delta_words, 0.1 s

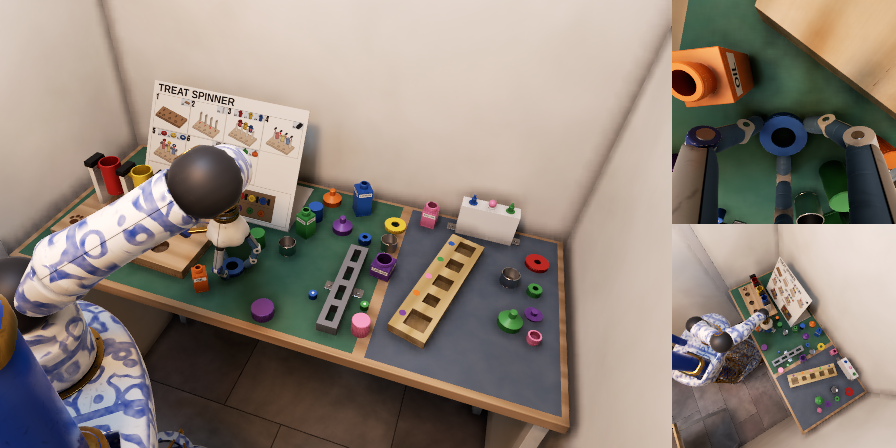R -199 824 793, 0 100 1, 31 -1 95, 50, tips 0 -34 146, 29 16 146, -28 16 145. Base. Camera 838, 3 66 75, 100 -5 0

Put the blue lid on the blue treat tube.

R up 3 tipaway 0 close 15t500506499i493496498m507497498 B500500500
